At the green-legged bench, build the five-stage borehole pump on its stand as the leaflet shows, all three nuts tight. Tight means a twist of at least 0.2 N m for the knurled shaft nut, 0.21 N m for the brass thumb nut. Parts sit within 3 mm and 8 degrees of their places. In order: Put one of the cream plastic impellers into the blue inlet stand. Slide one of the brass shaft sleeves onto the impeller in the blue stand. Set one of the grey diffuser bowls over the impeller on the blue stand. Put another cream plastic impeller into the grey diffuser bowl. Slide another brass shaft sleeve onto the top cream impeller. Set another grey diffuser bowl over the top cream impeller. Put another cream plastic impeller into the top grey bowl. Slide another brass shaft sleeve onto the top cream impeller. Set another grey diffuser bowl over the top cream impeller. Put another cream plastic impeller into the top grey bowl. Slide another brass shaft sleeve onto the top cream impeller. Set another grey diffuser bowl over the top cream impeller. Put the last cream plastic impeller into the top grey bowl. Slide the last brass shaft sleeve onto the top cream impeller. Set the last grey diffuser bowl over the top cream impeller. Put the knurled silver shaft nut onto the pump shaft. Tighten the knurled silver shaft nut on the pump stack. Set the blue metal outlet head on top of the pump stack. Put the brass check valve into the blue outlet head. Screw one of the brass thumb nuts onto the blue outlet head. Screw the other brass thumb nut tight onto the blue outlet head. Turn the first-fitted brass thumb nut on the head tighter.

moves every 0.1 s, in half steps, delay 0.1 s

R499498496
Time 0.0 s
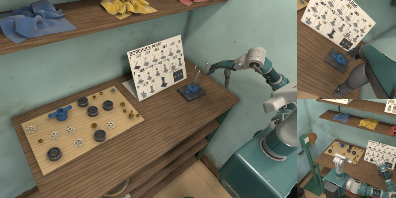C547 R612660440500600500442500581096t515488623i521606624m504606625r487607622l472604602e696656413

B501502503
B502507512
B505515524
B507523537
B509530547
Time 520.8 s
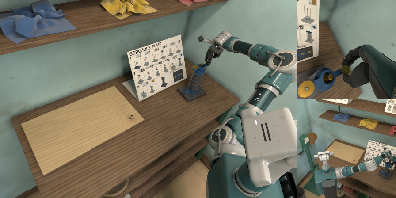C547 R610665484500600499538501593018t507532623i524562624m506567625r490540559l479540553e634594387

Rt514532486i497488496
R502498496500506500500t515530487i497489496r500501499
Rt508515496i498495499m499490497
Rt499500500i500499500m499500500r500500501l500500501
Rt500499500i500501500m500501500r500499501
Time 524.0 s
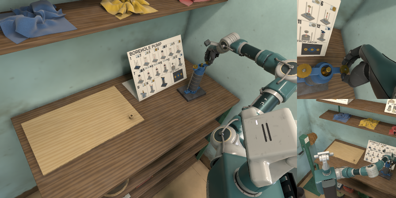C547 R611665484500600499500501600019t511531623i524564624m506566625r490540563l479539557e645603384

R497498500500588500500t508528489i498488496m499484493l500500498
R497500500500570500500t511531487i498486495m499483492r500500497l500500498
R499500498502538499500t512533486m499481492l500501498
R499498496500514500500i497488496r499501497l500501498
Rt514530487i497490496m498482492
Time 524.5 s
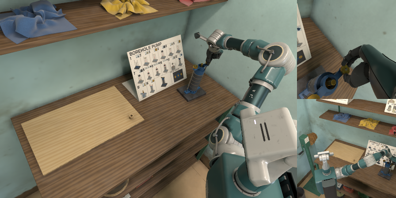C547 R610665484500600500555500583016t505532622i525561624m507566625r491540559l479540553e628591389

Rt507515496i498495499m499491497r500500499
R499498496500502500500t500499500i500499500m500499500r501499501l500499501
Rt500498500i500501500m501500500
R500500497t501498500i500501499m500501499
Rt501498500i500502499m500501499
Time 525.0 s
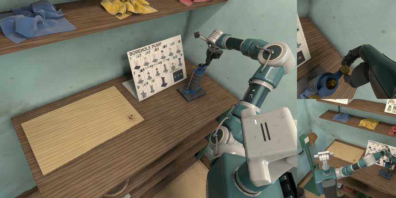C547 R610665484500600500557500582019t504531623i525563625m507568626r491540558l479540553e627591389

Rt501498500i500502500m500502500
Rt500498500m500502500
Rm500501500
Rm500499500
Rm500498500
Rm500498500
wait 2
R499488496t504495501i500504500m500502500r499500503l501500502
R499470496t507495502i499505501m499502500r499500504l501499502
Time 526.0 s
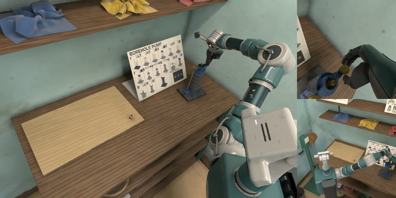C547 R610665484500600500557500582024t504528622i525566624m507569625r491540558l478539553e627591389

R496460495500494500500t508496502i499505501r500499503l500500505
R490462493500486500500t506498501i499502501r500500502
R485476489500478500500t504499500r500500502
R482490486500474500500r500500502l500500502
R479498485500472500500r500500502
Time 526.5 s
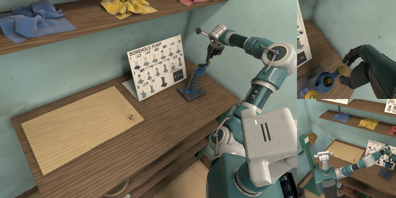C547 R609658483500600499550501587033t513523624i524571625m506571625r490540563l478539558e629590386

R479500485500470500500t501500500r500500502
R479500485500470500500
R478502484500470500500r500501501e536526499
R478500484500470500500e544538503
R481502484500470500500e547548508
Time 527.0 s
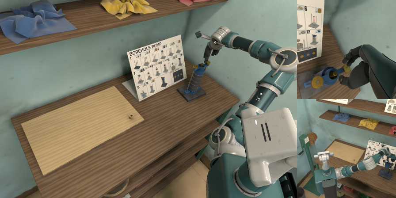C547 R604658480500600499526501597033t515523624i524571626m506571625r490540565l478539559e636593383

R482502486500470500500e545552507
R479500485501470502500e537546507
R478500484500470500500e526536506
R478500484500470500500e523536508
R478502484500470500500e525548511
